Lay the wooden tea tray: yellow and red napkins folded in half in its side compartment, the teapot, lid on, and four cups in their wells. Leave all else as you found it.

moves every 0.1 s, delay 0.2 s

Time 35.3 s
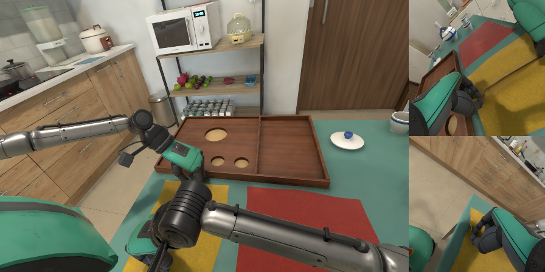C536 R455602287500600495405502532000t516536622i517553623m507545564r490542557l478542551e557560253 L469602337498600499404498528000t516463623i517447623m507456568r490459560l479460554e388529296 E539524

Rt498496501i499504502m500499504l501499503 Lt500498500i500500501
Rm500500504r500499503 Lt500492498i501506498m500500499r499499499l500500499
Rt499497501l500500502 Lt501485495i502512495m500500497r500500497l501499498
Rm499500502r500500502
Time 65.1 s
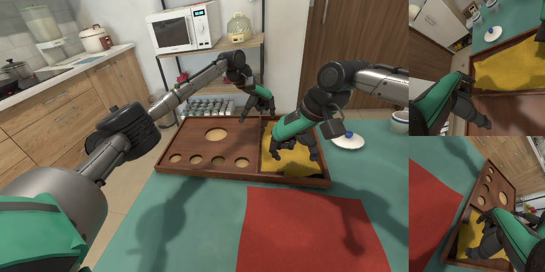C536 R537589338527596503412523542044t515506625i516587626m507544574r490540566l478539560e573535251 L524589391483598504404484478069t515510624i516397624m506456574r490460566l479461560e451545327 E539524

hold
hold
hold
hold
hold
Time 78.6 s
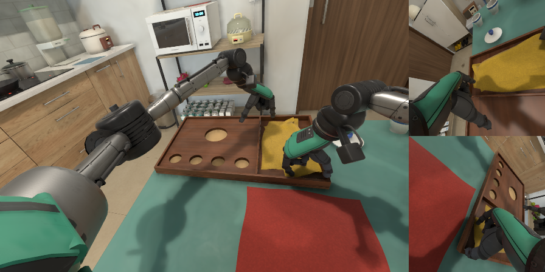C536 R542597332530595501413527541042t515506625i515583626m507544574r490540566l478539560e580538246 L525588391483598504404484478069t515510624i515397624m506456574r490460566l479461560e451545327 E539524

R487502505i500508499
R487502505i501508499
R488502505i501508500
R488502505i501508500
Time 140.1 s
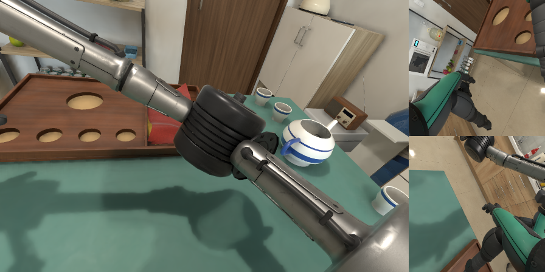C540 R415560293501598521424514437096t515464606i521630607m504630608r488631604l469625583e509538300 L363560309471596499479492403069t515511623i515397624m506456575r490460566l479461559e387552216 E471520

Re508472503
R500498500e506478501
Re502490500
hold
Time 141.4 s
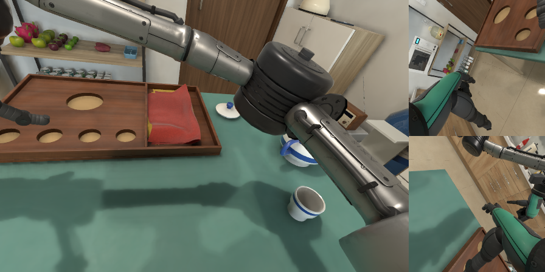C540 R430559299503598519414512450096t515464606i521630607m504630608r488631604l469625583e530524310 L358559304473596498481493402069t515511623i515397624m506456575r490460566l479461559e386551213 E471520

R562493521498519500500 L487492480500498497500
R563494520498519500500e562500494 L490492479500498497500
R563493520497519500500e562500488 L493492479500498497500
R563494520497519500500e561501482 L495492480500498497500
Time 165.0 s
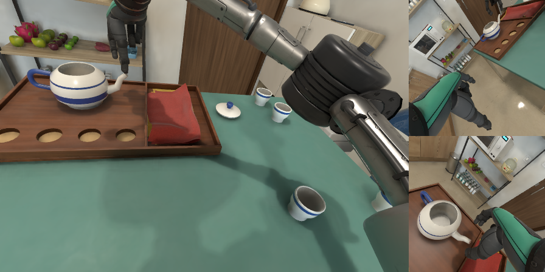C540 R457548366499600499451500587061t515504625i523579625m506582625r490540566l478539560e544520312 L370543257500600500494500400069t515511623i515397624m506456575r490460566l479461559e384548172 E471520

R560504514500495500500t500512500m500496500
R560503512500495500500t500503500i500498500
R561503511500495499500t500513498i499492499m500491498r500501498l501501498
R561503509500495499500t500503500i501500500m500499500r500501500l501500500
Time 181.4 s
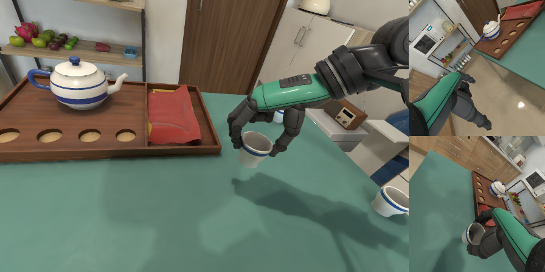C540 R526552312501600499404501527046t515514624i524575625m506575625r490543556l478542551e620530266 L370543257500600500494500400069t515511623i515397624m506456575r490460566l479461559e384548172 E471520

R445500521501520501500e457500555
R445500520501520500500e454498550
R446500520501520500500
R446501519501520500500t500518497
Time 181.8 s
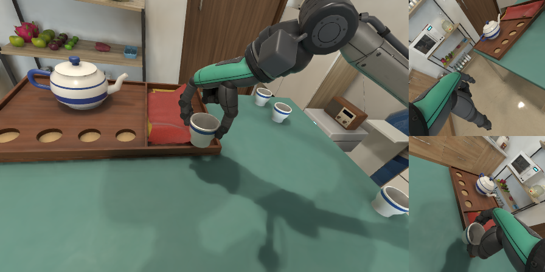C540 R503552321500600499415501553046t515514624i524575625m506575625r490543556l478542551e605530290 L370543257500600500494500400069t515511623i515397624m506456575r490460566l479461559e384548172 E471520

R446501518501521500500
R448500517501521500500
R451502515501519500500
R461505510501516500500e454493512
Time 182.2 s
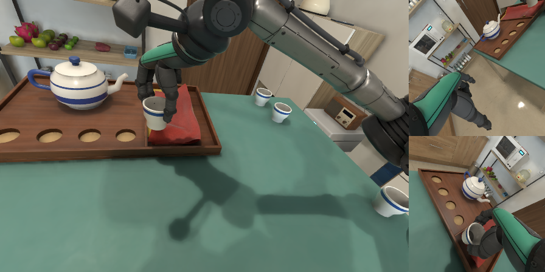C540 R480553328501600498434502575046t514514624i524575625m506575625r490543556l478542551e582529307 L370543257500600500494500400069t515511623i515397624m506456575r490460566l479461559e384548172 E471520

R477510504502511500500
R491511500502506500500
R498507499
hold
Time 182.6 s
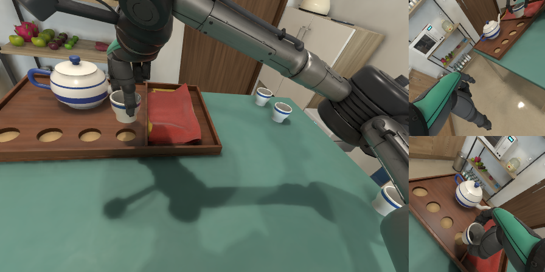C540 R467555332501600499450501587046t514514624i524575625m506575625r490543556l478542551e564526313 L370543257500600500494500400069t515511623i515397624m506456575r490460566l479461559e384548172 E471520

hold
hold
R499504499502500497500
R497508498503500494500
R495513497505500490500
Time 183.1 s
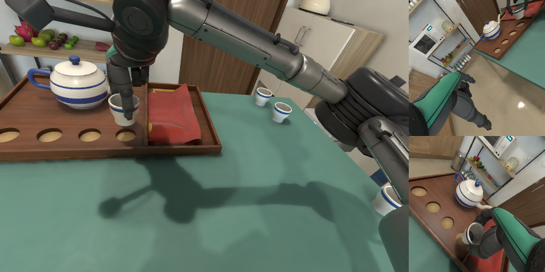C540 R466556331500600500451500587046t514514624i524575625m506575625r490543556l478542551e563527313 L370543257500600500494500400069t515511623i515397624m506456575r490460566l479461559e384548172 E471520

R493515496507500487500
R494515497507500488500
R495512497505500492500
R498510498503500496500
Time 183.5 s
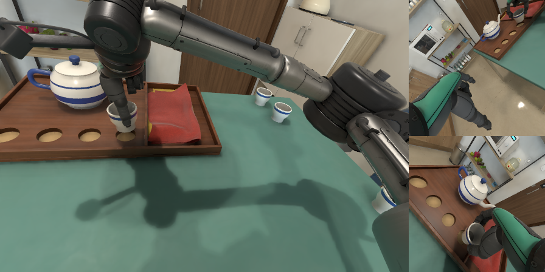C540 R465561331514599507451501587046t514514624i524575625m506575625r490543556l478542551e556526313 L370543257500600500494500400069t515511623i515397624m506456575r490460566l479461559e384548172 E471520

R499509498
R496506498
R494503497499500500500
R497501498498500503500
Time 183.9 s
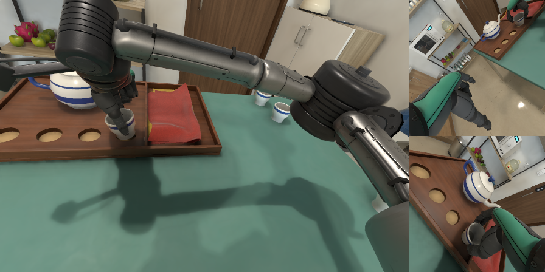C540 R464566330521597512451500587046t514514624i524575625m506575625r490543556l478542551e551527314 L370543257500600500494500400069t515511623i515397624m506456575r490460566l479461559e384548172 E471520

R502502500496500507500e514502500
R507504503494500511500t503518498i499491499m500490497
R508505504493500513500
R507506503494500511500
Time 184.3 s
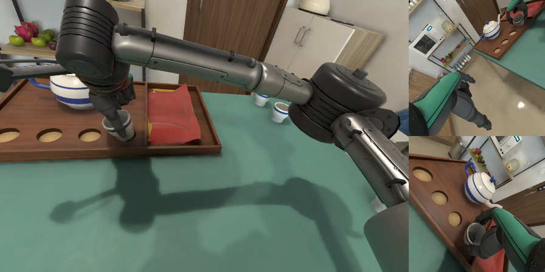C540 R463567330517598509451500587046t512514624i524575625m506575625r490543556l478542551e552528314 L370543257500600500494500400069t515511623i515397624m506456575r490460566l479461559e384548172 E471520

R506503503495500508500
R503501501497500505500
hold
hold
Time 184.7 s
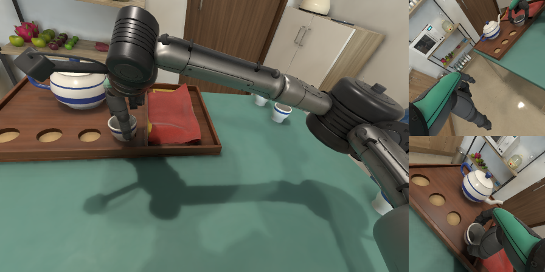C540 R465569331502600501451500587046t514514624i524574625m506575625r490543556l478542551e562531313 L370543257500600500494500400069t515511623i515397624m506456575r490460566l479461559e384548172 E471520

R500500500
Ri499492499
Rt501509499i499496499m500496499
R500499500t500499500i500501500m500500501
Rm500501500
Rt500499500i500502500m500502500
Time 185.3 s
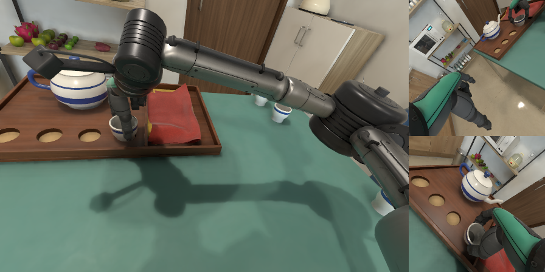C540 R465569331500600500451500587046t514514624i524575625m506575625r490543556l478542551e563532313 L370543257500600500494500400069t515511623i515397624m506456575r490460566l479461559e384548172 E471520

R500492500t500498500i500502500m500502499
R500482500t500497500i500503500m500503500
R507471505t501492500i500510500m500509500r500500503l500499501
R517465513500501500500t501490500i500513500m500513500r500497506l501498505
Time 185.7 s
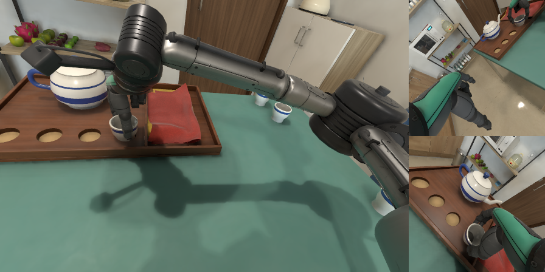C540 R465567331500600500451500587052t514511624i524577625m506578625r490543556l478542551e563532313 L370543257500600500494500400069t515511623i515397624m506456575r490460566l479461559e384548172 E471520

R531470524500503500500t501494500r500498504l500498504e524488494
R542484532500504500500r500498506l501499506
R548494538500504500500r500499505
R550500539500504500500l501499504
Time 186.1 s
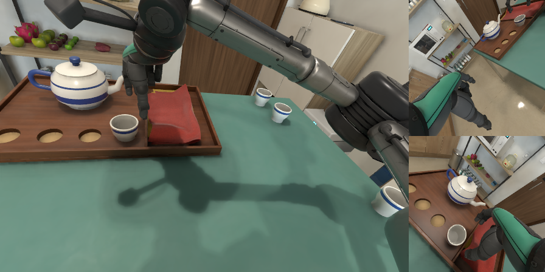C540 R474555338500600500454500589073t515502625i524590626m506590625r490541561l478540555e567528312 L370543257500600500494500400069t515511623i515397624m506456575r490460566l479461559e384549172 E471520

R550500539500504500500r500500502l500500502
R550500538500504500500l500500501e528501487
R550500538500505500500e525500487
R551500538501505500500e523501487
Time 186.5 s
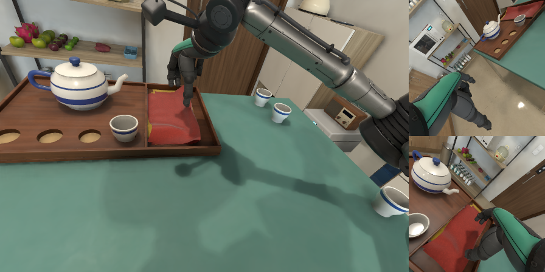C540 R494555355500600499459501591073t515502624i524590625m506591625r490540566l478539559e582529307 L370543257500600500494500400069t515511623i515397624m506456575r490460566l479461559e384549172 E471520

R551501538501504499500
R551501538500504499500
R550500537500505500500
R550500537501505500500
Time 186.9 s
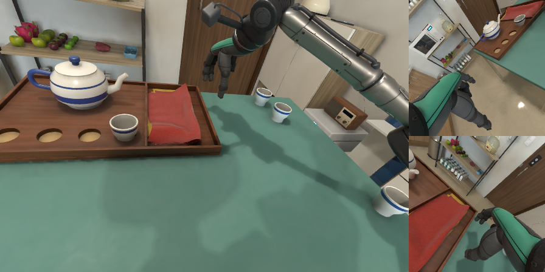C540 R515555371500600500464501593073t515502624i524590625m506591625r490540566l478539559e591529302 L370543257500600500494500400069t515511623i515397624m506456575r490460566l479461559e384548172 E471520

R550500537501504500500
R551500537500504500500e501498499
R551500537500505500500e497496502
R550500536501505499500
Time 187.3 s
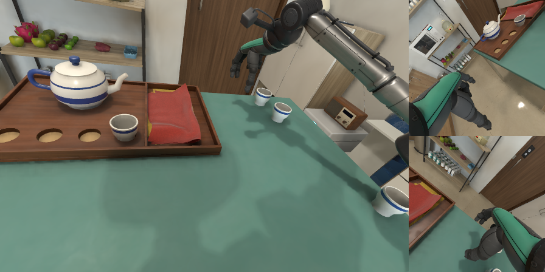C540 R536555387500600499470501595073t515502624i524590625m506591625r490540566l478539559e594531300 L370543257500600500494500400069t515511623i515397624m506456575r490460566l479461559e384548172 E471520

R547503534501504499500
R545506532501504500500
R533511524501503500500
R517517513
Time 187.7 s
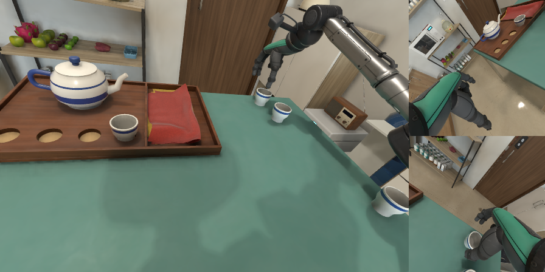C540 R557556402500600499476501597073t515502624i524590625m506591625r490540566l478539559e592529302 L370543257500600500494500400069t515511623i515397624m506456575r490460566l479461559e384548172 E471520

R505515505501501499500
R501507501
hold
hold
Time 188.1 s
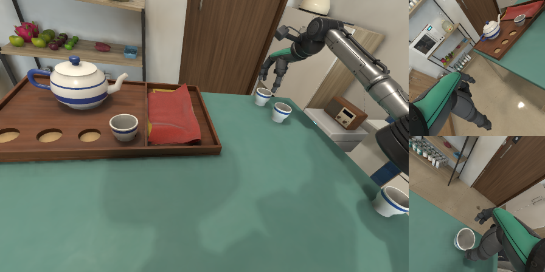C540 R564562407500600499479501598073t515502624i524590625m506591625r490540566l478539559e588531304 L370543257500600500494500400069t515511623i515397624m506456575r490460566l479461559e384548172 E471520

hold
R499503495
R498508491
R498514492
R499518495
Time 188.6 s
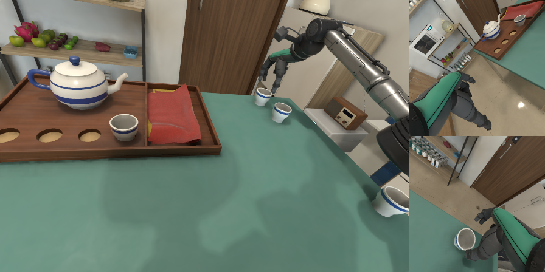C540 R563562407500600500479500598073t515502624i524590625m506591625r490540566l478539559e590531303 L370543257500600500494500400069t515511623i515397624m506456575r490460566l478461559e384548172 E471520

R500517498
R499514499
R500508499
hold
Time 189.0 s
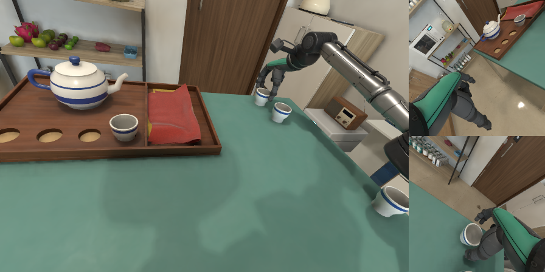C540 R563569404500600500479500598073t515502624i524590625m506591625r490540566l478539559e593534301 L370543257500600500494500400069t515511623i515397624m506456575r490460566l479461559e384548172 E471520

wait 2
Rt500501500i500499500m500499500
Rt500505500i500495500m500495500
hold
Rt500504500i500495500m501495500
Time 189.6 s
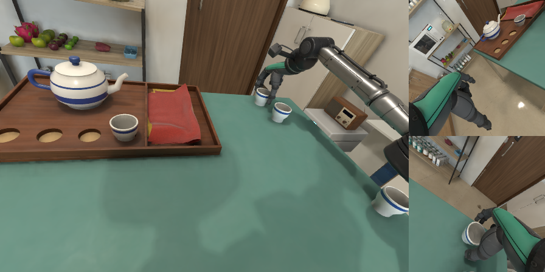C540 R563571404500600500479500598073t515502624i524590625m506591625r490540566l478539559e593534301 L370543257500600500494500400069t515511623i515397624m506456575r490460566l479461559e384548172 E471520

Rt500504500i500495500m501495500
Rt500504500i500495500m500495500
Rt500504500i500495500m500495500
Rt500504500i500495500m500495500
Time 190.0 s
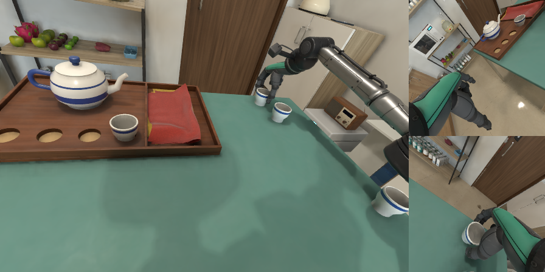C540 R563571404500600500479500598062t515507624i524584625m507584625r490540566l478539559e593534301 L370543257500600500494500400069t515511623i515397624m506456575r490460566l479461559e384548172 E471520

Rt500504500i500495500m500495500
Rt500504500i500495500m500495500
Rt500504500i500495500m500495500
Rt500501500i500499500m499500500
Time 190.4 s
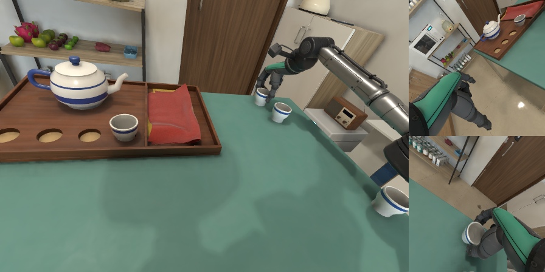C540 R563571404500600500479500598051t515512624i524578626m506578625r490540566l478539559e593534301 L370543257500600500494500400069t515511623i515397624m506456575r490460566l479461559e384548172 E471520

Rt500508499i499497499m500498499r500500499l501500499
Rt501515498i499494499m500495499r500500497l501500497
Rt501518497i499491498m500492498
R500498500r500500497l501500497
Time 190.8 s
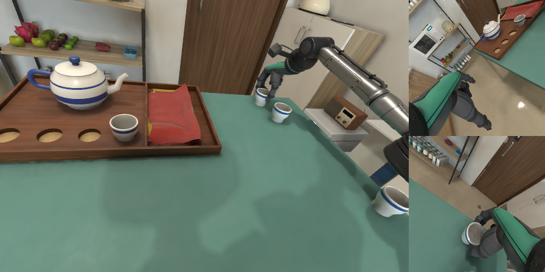C540 R563571404500600500479500598048t515514624i524576625m506576625r490540565l479539559e593534301 L370543257500600500494500400069t515511623i515397624m506456575r490460566l479461559e384548172 E471520

R500497500t501518498i499489499m500491498r500500497l500500498
R500490500l500500498
R500481499r500500497l500500498
R496468497t501518497i499490498l500501498e498488501
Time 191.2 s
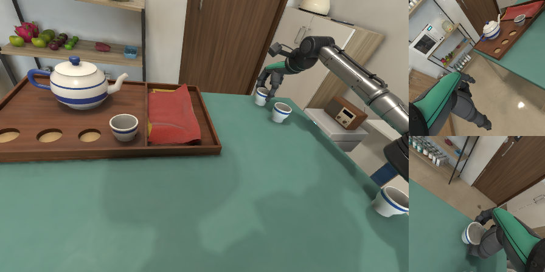C540 R563570404500600500479500598046t515515624i524576625m506575625r490540561l479539555e593534301 L370543257500600500494500400069t515511623i515397624m506456575r490460566l479461559e384548172 E471520

R489458493r500501497l500501498
R476462485
R462476477r500501498l500501498
R454489472
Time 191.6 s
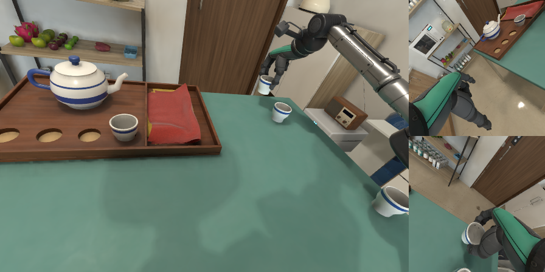C540 R560556402500600500479500598046t515514625i524575625m506575625r490540558l479540553e592530301 L370543257500600500494500400069t515511623i515397624m506456575r490460566l479461559e384548172 E471520

R451495470
R451499469r499501499l500501499e500498500
R451500469
R451500469
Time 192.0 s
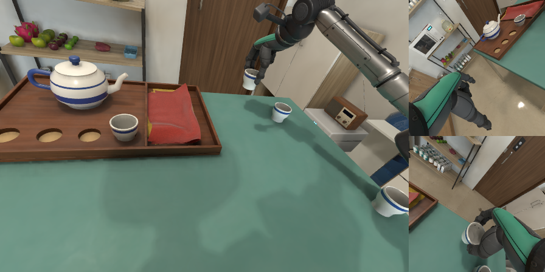C540 R541552390501600500479500598046t515514624i524575625m506575625r490541557l478541551e594529300 L370543257500600500494500400069t515511623i515397624m506456575r490460566l479461559e384548172 E471520

R450499469r500502499
R450499469499499501500
R451500469e483496510
R451500469e480495511
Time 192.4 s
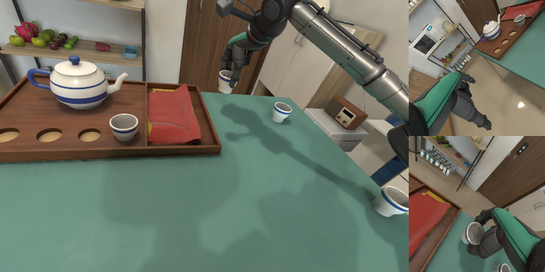C540 R520552377501600501479500598046t515514624i524575625m506575625r490543556l478542551e591529302 L370543257500600500494500400069t515511623i515397624m506456575r490460566l479461559e384548172 E471520

R451499469e476495512
R451500469e474497512
R451499468e470496512
R451500468e466496512
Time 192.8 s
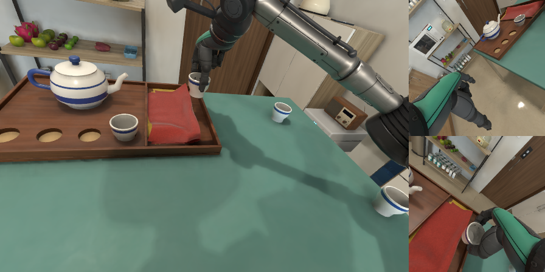C540 R500552364500600500479500598046t515514624i524575625m506575625r490543555l478542551e583528307 L370543257500600500494500400069t515511623i515397624m506456575r490460566l479461559e384548172 E471520

R451499468e463496511
R452500468e461495509
R452499469e459494507
R452499468499499500500e458493504
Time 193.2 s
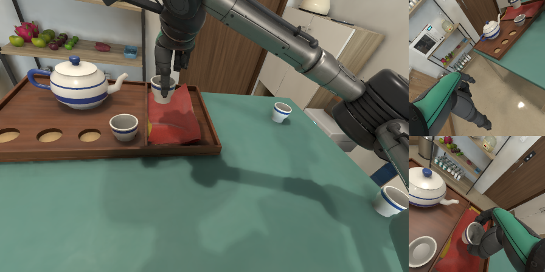C540 R480552350500600500479500598046t515514624i524575625m506575625r490543555l478542551e569526311 L370543257500600500494500400069t515511623i515397624m506456575r490460566l479461559e384548172 E471520

R452500468
R453500469
R457503470
R469506476
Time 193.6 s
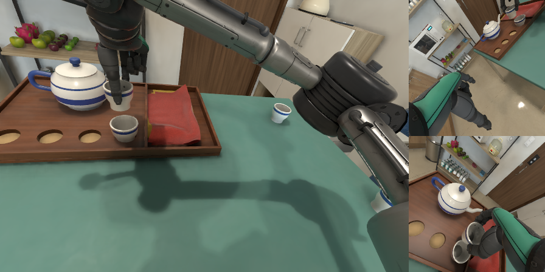C540 R459553337500600499478501598046t515514624i524575625m506575625r490543555l478542551e551524313 L370543257500600500494500400069t515511623i515397624m506456575r490460566l479461559e384549172 E471520

R483510483
R495509491
R499504496
hold
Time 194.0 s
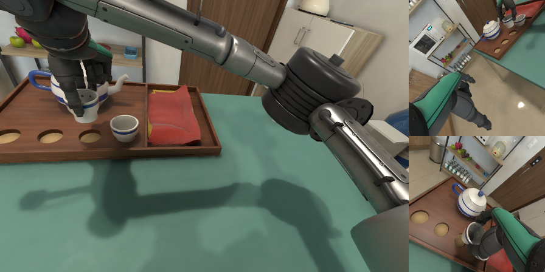C540 R448556328501600499478501598046t515514624i524575625m506575625r490543555l478542551e538525312 L370543257500600500494500400069t515511623i515397624m506456575r490460566l479461559e384549172 E471520

hold
hold
R500504500501500497500
R499508500502500493500e490495498
R497513499503500488500
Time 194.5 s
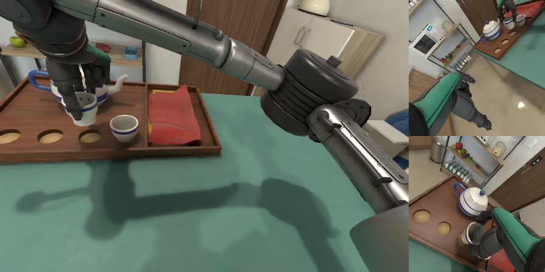C540 R448557328500600499478501597046t515514624i524575625m506575625r490543555l478542551e538525312 L370543257500600500494500400069t515511623i515397624m506456575r490460566l479461559e384549172 E471520

R496516499503500486500
R497516498503500488500
R498513499502500491500
R499511499501500495500
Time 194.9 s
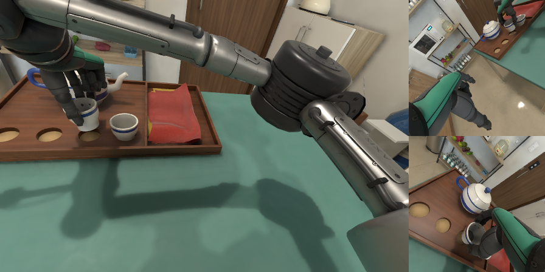C540 R448561327515599503478501598046t515514624i524575625m506575625r490543555l478542551e531523310 L370543257500600500494500400069t515511623i515397624m506456575r490460566l479461559e384548172 E471520

R498509499501500498500
R496506499
R494502498500500501500
R497501499499500504500
